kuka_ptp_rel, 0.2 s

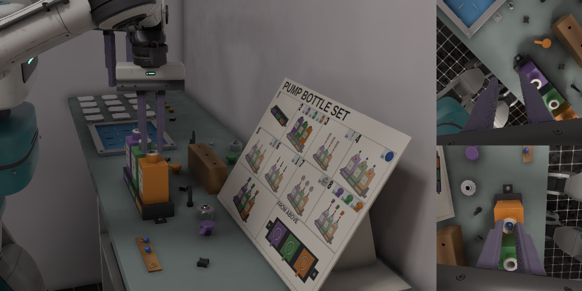R joints 118 23 -106 111 -67 77 -6, 372 -54 145, 0 0 -100, -100 4 0, 20. L joints 123 46 -93 124 -60 94 -36, 320 160 229, 0 0 -100, 91 -42 0, 35. Torso joints 328. Base. Camera 307 -1092 509, 18 93 -33, 98 -18 2

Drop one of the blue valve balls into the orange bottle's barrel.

R: GRIP(25.4)
